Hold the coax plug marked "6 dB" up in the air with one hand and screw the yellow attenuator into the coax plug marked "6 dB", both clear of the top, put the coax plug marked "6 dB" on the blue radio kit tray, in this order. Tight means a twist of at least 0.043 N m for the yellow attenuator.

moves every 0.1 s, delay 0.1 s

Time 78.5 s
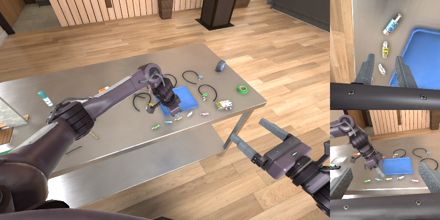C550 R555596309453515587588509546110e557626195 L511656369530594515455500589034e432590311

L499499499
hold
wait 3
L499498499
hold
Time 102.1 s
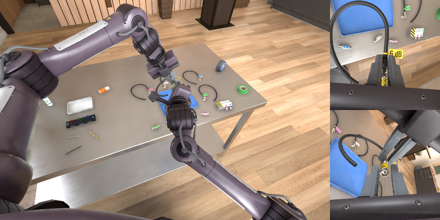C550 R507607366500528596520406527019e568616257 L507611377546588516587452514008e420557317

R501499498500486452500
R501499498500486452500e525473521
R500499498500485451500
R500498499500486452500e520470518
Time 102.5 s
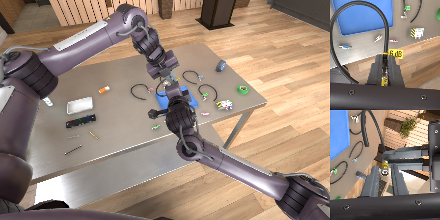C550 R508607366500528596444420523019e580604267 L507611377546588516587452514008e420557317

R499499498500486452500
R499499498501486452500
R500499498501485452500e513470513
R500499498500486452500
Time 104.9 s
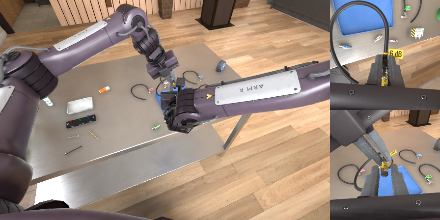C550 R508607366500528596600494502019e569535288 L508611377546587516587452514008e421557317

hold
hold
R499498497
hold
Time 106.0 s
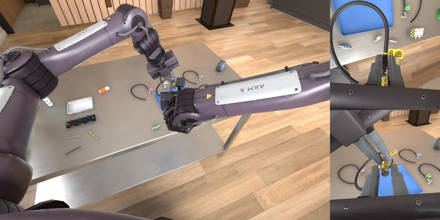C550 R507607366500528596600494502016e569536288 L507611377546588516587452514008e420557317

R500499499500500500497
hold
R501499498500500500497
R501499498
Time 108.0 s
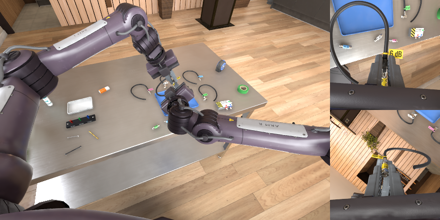C550 R507607366500529596418554484011e589576279 L507610377546588516587452514008e420557317

R500499499500514548500
R500499498500514548500e494530489
R500498498500514548500
R500498499500514548500e490533486
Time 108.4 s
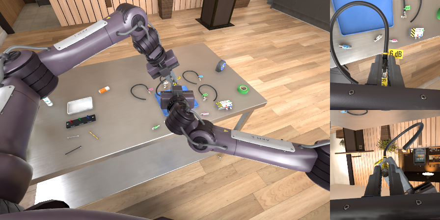C550 R507607366500529596402483505011e586589275 L507610377546588516587452514008e420557317

R500499499500514548500
R501499499500514548500e485534482
R501499498500514549500
R501499498500514549500e479532479
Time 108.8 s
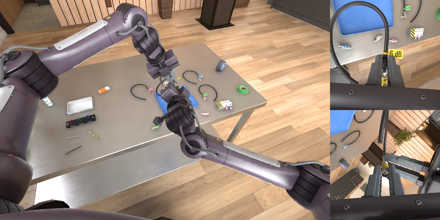C550 R507607366500529596443421523011e580604267 L508610377546588516587452514008e421557317

R500499498500514548500
R500498499500514548500e474528478
R500499499500514548500
R501499498500514548500e470522477
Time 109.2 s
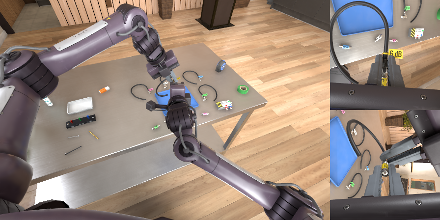C550 R507607366500528596518406528011e568616258 L507611377546588516587452514008e421557317

R501499498500514548500
R501499498500514548500e467516478
R501499498500514549500
R501498498499514549500e464510479
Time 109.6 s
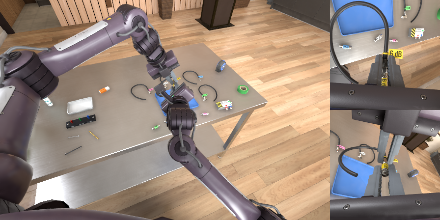C550 R507607366500528596582445516011e553624247 L508611377546588516587452514008e421557317

R501499498499514548500e469505484
R501499499500511537508e484502493
R501499499500505517500
R501499498500501504500
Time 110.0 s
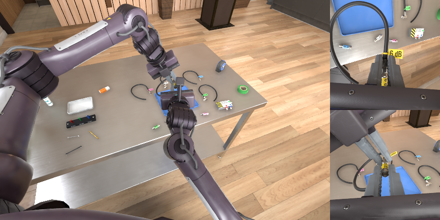C550 R507607366500528596600494502011e545626243 L508611377546588516587452514008e421557318

R501499498
hold
hold
R500499498500497490500e500499503
R501499499500492472500
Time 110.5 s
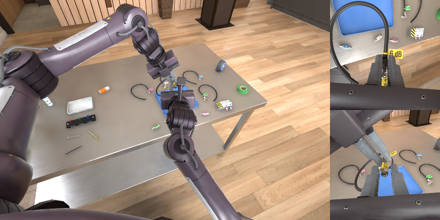C550 R507607366499528596600493503019e545626242 L508611377546588516587452514008e421557317

R501499499501489460500
R501499499501488457500
R501499499501487457500
R500499498500487457500e531487521
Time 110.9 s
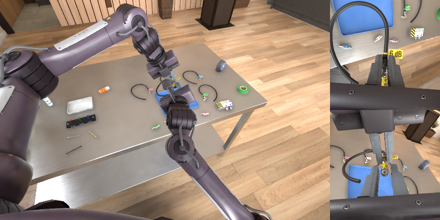C550 R507607366500528596577438518019e557623250 L508611377546588516587452514008e421557317

R500499498500487457500
R501499499501487457500e528482521
R500499498501487457500
R500498498501488457500e524478521
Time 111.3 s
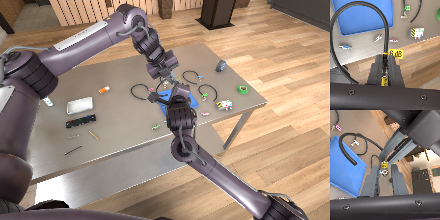C550 R507607366500528596517405527019e570615259 L507611377546588516587452514008e421557317

R500498498500488457500
R501499499500487457500e521475519
R500499499500490467500
R501499498500496485500
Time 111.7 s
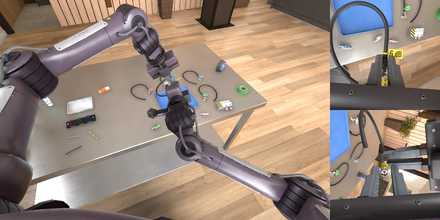C550 R507607366500528596451416524019e579604267 L507611377546588516587452514008e420557317

hold
R500499498
R500499498500500501497
hold
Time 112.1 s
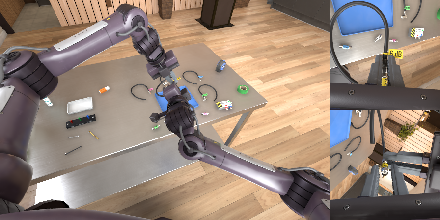C550 R507607366500528596445420524019e579604267 L507611377546588516587452514008e420557317

hold
R501499499
hold
R500499498500500500497
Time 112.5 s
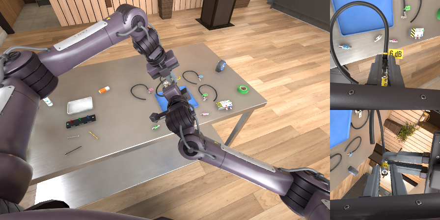C550 R507607366500528596445420524016e579604267 L507611377546588516587452514008e420557317

R500499498
R500499498501500500497
hold
R501499498500500500497
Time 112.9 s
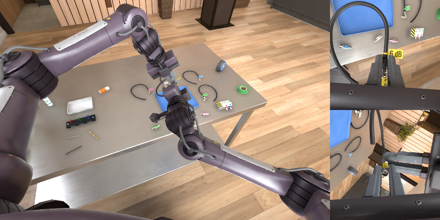C550 R507607366500528596445420523011e579604267 L507611377546588516587452514008e420557317

hold
hold
R500499499500503512500
R500499499500509532500e484521485
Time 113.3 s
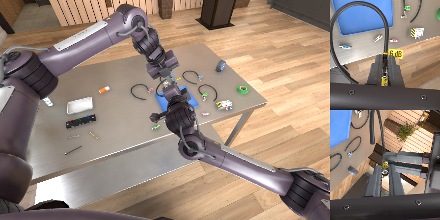C550 R507607366500528596452416525011e578606266 L507611377546588516587452514008e420557317

R500499498500513546500
R500498498500515550500e472528477
R500499498499515550500
R500499498500514550500e468522476
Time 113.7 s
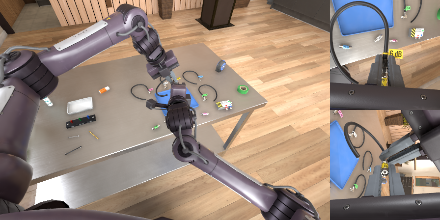C550 R507607366500528596526407527011e566618257 L507611377545588516587452514008e421557317

R501499499500514551500
R501499499499514551500e465515477
R501498498499515550500
R501499498500515550500e466507481
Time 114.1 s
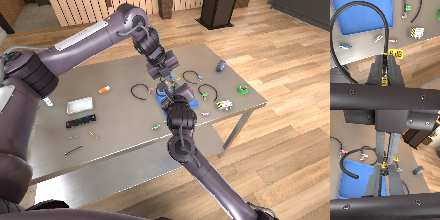C550 R507607366500529596588455514011e550625246 L508611377545588516587453514008e421557317

R501499498500512539500e478503488
R501499499500505518507
hold
hold
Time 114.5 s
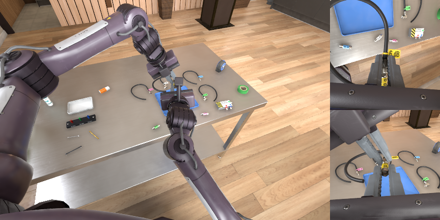C550 R507607366500528596599488504011e545626242 L508611377545588516587452514008e421557318

hold
hold
hold
R501499498500501500515
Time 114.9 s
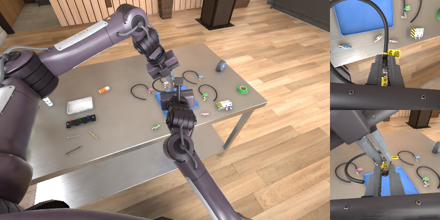C550 R507607366500528596599488504011e545626242 L508611377546588516587452514008e421557317

hold
R500499499
hold
R501498495
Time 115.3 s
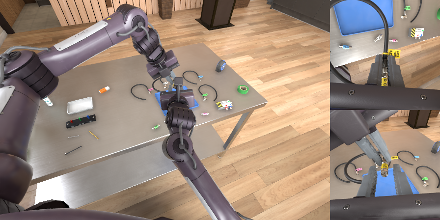C550 R507607366500528596599488503026e544625243 L508611377546588516587452514008e421557317

R501496489
R504493482500499499500e501504489 L501501501501501500500
R511490475500498497500e500505482 L501504505501502501500
R520487472500498493500e508506482 L502510508503506502500
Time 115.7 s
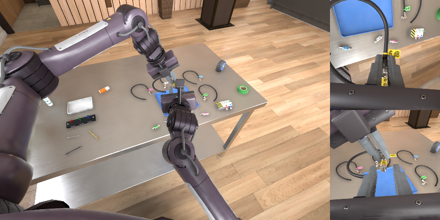C550 R509604359499529596599486505026e545627237 L508612378545588516587453512008e422557318

R527485473501498490500e519504487 L505516510505511503500
R531484475501497489500e526503490 L506522510506514504500
R532485477500497489500e527502491 L506524508507515504500
R526487481500497491500e523500493 L505524507508515504500
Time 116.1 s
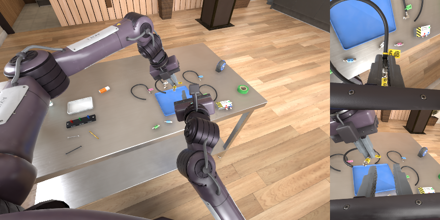C550 R522598348500528596595470509026e555629231 L509621383544589514590457491008e428558319

R517490486500498494500 L504522507508516504500
R509494492500499496500 L504522507507516504500
R503497496 L504523507507515504500
R501499499 L505524507507516504500
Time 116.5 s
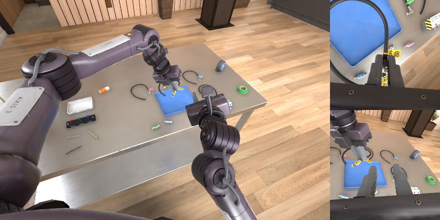C550 R527595345500528596593464511026e559629229 L511632387542590514587465464008e435560320

L505524507507516504500
L505523507508515504500
L505523507508515504500
L504524506507515504500
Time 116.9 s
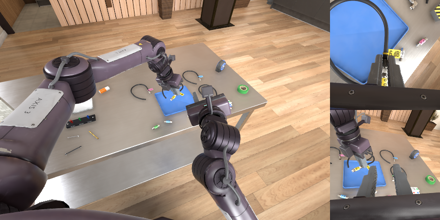C550 R527595345500528596593464511026e559629229 L514643391540591514577475441008e445563320

L504525506507515504500
L503526504505511503500
L501530501503506502500
L500530499
